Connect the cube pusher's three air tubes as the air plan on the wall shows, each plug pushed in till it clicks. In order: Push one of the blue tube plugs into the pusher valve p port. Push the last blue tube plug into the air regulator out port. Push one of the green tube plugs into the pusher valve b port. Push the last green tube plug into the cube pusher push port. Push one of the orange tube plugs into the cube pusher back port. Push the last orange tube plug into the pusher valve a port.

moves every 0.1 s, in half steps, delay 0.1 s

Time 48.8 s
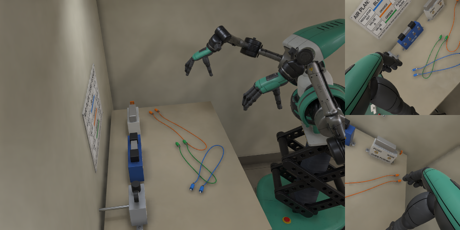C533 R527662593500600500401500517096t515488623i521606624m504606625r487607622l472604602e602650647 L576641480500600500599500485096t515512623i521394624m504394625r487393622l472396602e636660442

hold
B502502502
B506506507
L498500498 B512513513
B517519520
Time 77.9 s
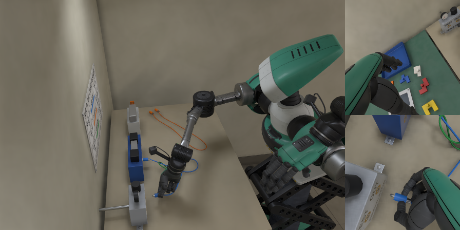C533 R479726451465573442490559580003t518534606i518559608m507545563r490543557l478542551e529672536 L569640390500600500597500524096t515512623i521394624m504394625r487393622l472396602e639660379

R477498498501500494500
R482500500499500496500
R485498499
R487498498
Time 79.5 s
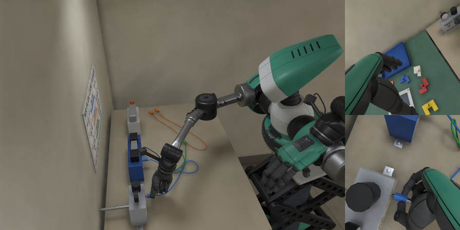C533 R472725451468575442493559580002t518534606i519558607m507545563r490543557l478542551e531672530 L569640390500600500597500524096t515512623i521394624m504394625r487393622l472396602e639660379

R492500500i504482488m500500499l501500499
R487500498
R485500499r500500499
R484500499
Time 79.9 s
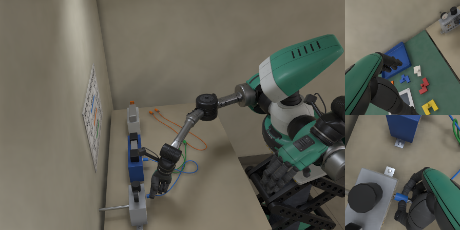C533 R471726450468575442493559580001t517535605i518558607m507545563r490543556l478542551e532672529 L569640390500600500597500524096t515512623i521394624m504394625r487393622l472396602e639660379

R482498500
R484500499
hold
hold
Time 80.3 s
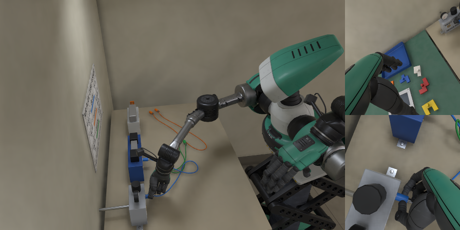C533 R470726450468575442493559580001t517535605i518558607m507545563r490543556l478542551e532672527 L569640390500600500597500524096t515512623i521394624m504394625r487393622l472396602e639660379

hold
R494498501
R498498502
R502498502
R504498501
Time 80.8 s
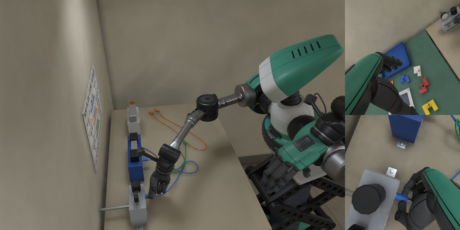C533 R470726450468575442493559580001t517535605i518558607m507545563r490543556l478542551e532672528 L569640390500600500597500524096t515512623i521394624m504394625r487393622l472396602e639660379

hold
R502498502t503516491i504483490
Rt502512494i502487493m500501499r500500499l500501500
Rt502508496i502490495
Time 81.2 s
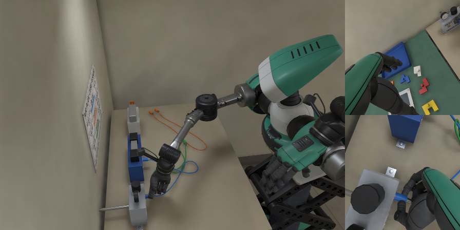C533 R471726450468575442493559580002t518535606i520558607m507545563r490543556l478542550e532672529 L568641390500600500597500524096t515512623i521394624m504394625r487393622l472396602e639660379

Rt501508497i500490495m500500499
Rt500510495i497488492
Rt501509496i501490494
Rt501508496i502491495m500500501
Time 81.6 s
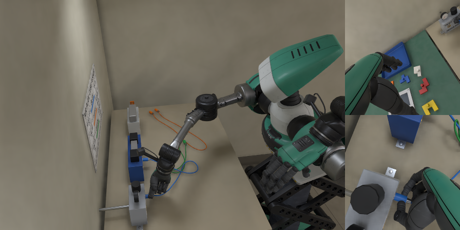C533 R471726450468575442493559580002t518534606i518558608m507545562r490543555l478543550e532672529 L568640390500600500597500524096t515512623i521394624m504394625r487393622l472396602e639660379

Rl500499500
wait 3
Rt501504499i501495498
Rt500500501i500499500
Rt500499500i500501500
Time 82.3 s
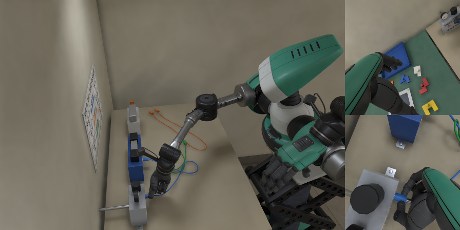C533 R471726450468575442493559580003t519534606i519558608m507545563r490543555l478542550e532672529 L568641390500600500597500524096t515512623i521394624m504394625r487393622l472396602e639660379

Rt500498499i500502499
Rt500498500i500502499
Rt500497500i500502499
Rt500497500i500503500
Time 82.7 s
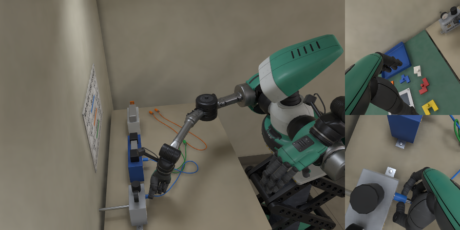C533 R471726450468575442493559580007t519531606i519561608m507545563r490543555l478542550e532672529 L568641390500600500597500524096t515512623i521394624m504394625r487393622l472396602e639660379

Rt499499499i499503500m500499503r500499502l500500501
R505492507t499500500m500499506r500499503l500499503
R514482520r500498507l501498506
R523472534502506500500m500500506r500499505l501499504
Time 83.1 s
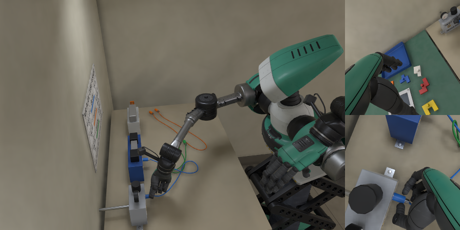C533 R472725451468575442492559581009t518529606i518564608m507544567r490542557l478541552e531672530 L568641390500600500597500524096t515512623i521394624m504394625r487393622l472396602e639660379

R530468547508514500500m500500505l501498504
R534468557512522500500t500498500i500503500m500499505r500500502l501499503
R533472565516530499500r500500502
R534476569516534497500r500500502
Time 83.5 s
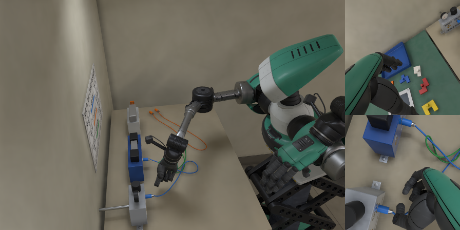C533 R478718462461578451502554584011t518529606i518565608m507544573r490541562l479539557e528668539 L569640390500600500597500524096t515512623i521394624m504394625r487393622l472396602e639660379

R532480571518536497500r500500502l500500502
R531482573517536495500r500500502e497476525
R529486576517536495500e499462525
R529486576517536495500r500499501e501456524
